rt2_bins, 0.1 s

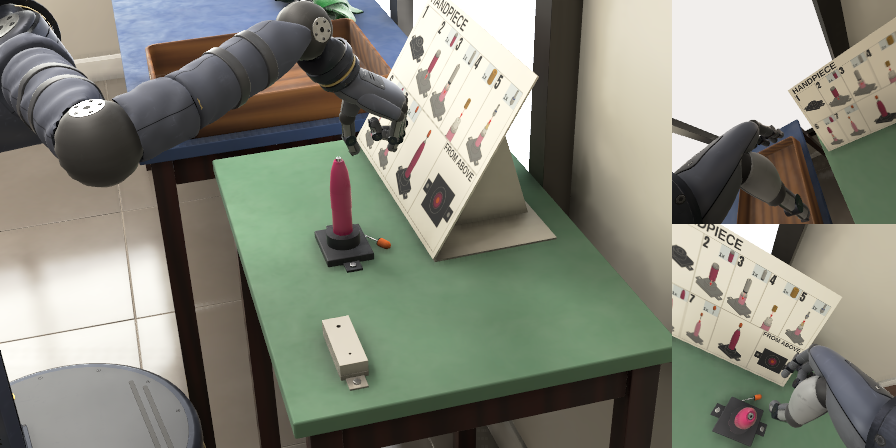R 492 -411 176, -2 19 -98, 97 -21 -6, 23, tips 15 21 125, 15 75 125, 6 44 74, -10 40 66, -21 39 60. L 508 -23 334, 0 0 -100, -100 0 0, 96, tips 15 12 123, 21 -106 124, 4 -106 125, -13 -107 122, -28 -104 102. Base. Camera -37 -1609 822, 31 80 -51, 92 -39 -6

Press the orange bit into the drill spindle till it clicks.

0 131 128 121 134 127 139 221 128 127 128 128 129 128 128 128 128 128 128 128 128 128 128 128 128 128 128 128 128 0 128 128 128 128 128 128 128 128 128 128 128 128 128 128 128 128 128 128
